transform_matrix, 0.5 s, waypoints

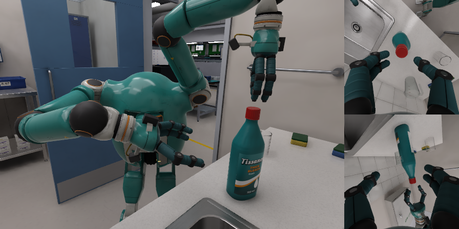R 491 166 1095, -22 91 -35, -97 -17 17, 96, tips 0 -57 146, 12 56 146, -12 56 146. L 422 335 1218, -1 0 -100, -98 19 1, 52, tips 0 35 145, 12 -34 146, -12 -34 146. Camera 905 120 1299, -96 0 -29, -1 100 2
right matrix: -0.096 -0.970 -0.223 0.491 -0.375 -0.172 0.911 0.166 -0.922 0.171 -0.347 1.095; gripper: 0.096; thumb: 0.000 -0.057 0.146; index: 0.012 0.056 0.146; middle: -0.012 0.056 0.146
left matrix: -0.193 -0.981 -0.007 0.422 -0.981 0.193 0.001 0.335 0.001 0.007 -1.000 1.218; gripper: 0.052; thumb: 0.000 0.035 0.145; index: 0.012 -0.034 0.146; middle: -0.012 -0.034 0.146

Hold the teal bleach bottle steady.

right matrix: 0.099 -0.912 -0.398 0.466 -0.190 -0.409 0.892 0.233 -0.977 -0.013 -0.214 1.071; gripper: 0.097; thumb: 0.000 -0.058 0.145; index: 0.012 0.057 0.146; middle: -0.012 0.057 0.146
left matrix: -0.470 -0.883 -0.005 0.422 -0.883 0.470 0.003 0.335 -0.001 0.006 -1.000 1.218
